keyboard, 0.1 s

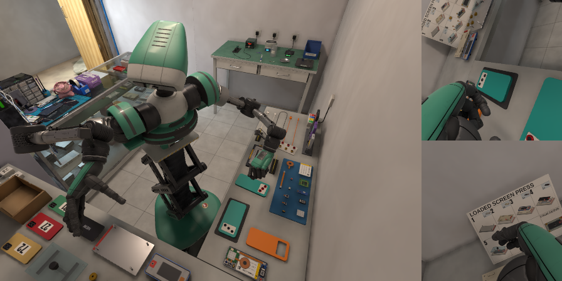R -284 485 258, 58 55 -60, -78 17 -60, 96, tips 15 -12 123, 21 106 124, 4 106 125, -13 107 122, -28 104 102. L 211 781 596, 16 96 -24, 83 0 56, 18, tips 17 -23 106, 17 -70 107, 6 -43 75, -10 -40 66, -22 -39 59. Base. Camera 893, -1 68 74, 100 2 0

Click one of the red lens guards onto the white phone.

L> d8 w6 k1 q5 j1 x4 thumb 0 -2 0 index 1 2 -1 middle 0 0 -2 ring 0 0 -2 little 1 -1 -1
